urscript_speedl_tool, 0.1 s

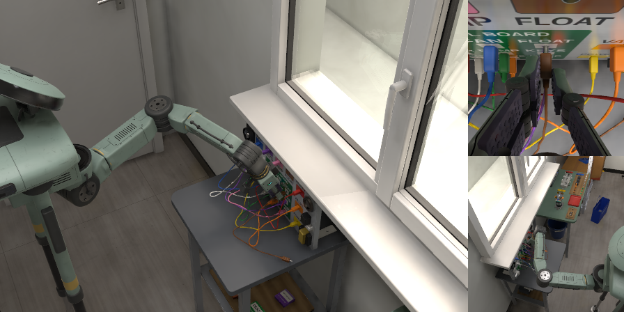R 123 1463 1408, 40 89 21, 47 0 -89, 11. Base. Camera 2361, -1 68 74, 100 1 0

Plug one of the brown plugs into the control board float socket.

speedl(in_tool([0.004, -0.003, -0.015, -0.01, 0.54, -0.01]), a=5)
rq_move(255)
set_base([0.000, 0.000, 0.00])
